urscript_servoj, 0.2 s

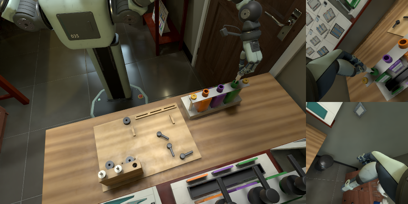R joints 169 36 40 88 78 -27 -37, 476 -328 1239, 1 1 -100, 96 -29 0, 81, tips 13 -10 103, 18 89 104, 3 90 105, -11 90 102. L joints 154 37 -71 82 -50 -22 -24, 364 646 1015, 2 -1 -100, -97 -24 -2, 0, tips 13 -33 105, 20 -45 106, 5 -46 106, -8 -35 50. Torso joints 698. Base. Camera 812 277 1536, -54 1 -84, 7 100 -3
servoj([2.9575, 0.6346, 0.7021, 1.5401, 1.3577, -0.4663, -0.6505]) # right
rq_move(0) # right
set_thumb([0.013, -0.010, 0.103]) # right
set_index([0.018, 0.089, 0.104]) # right
set_middle([0.003, 0.090, 0.105]) # right
set_ring([-0.011, 0.090, 0.102]) # right
servoj([2.6920, 0.6379, -1.2428, 1.4254, -0.8754, -0.3767, -0.4169]) # left
rq_move(255) # left
set_thumb([0.013, -0.033, 0.105]) # left
set_index([0.020, -0.045, 0.106]) # left
set_middle([0.005, -0.046, 0.106]) # left
set_ring([-0.008, -0.035, 0.050]) # left
set_torso([0.698])
set_base([0.000, 0.000, 0.0000])

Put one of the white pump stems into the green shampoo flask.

servoj([2.6583, 0.6722, -1.2244, 1.4455, -0.8658, -0.3189, -0.4549]) # left
rq_move(254) # left
set_thumb([0.013, -0.038, 0.103]) # left
set_index([0.020, -0.043, 0.105]) # left
set_middle([0.005, -0.042, 0.104]) # left
set_base([0.000, 0.000, 0.0003])
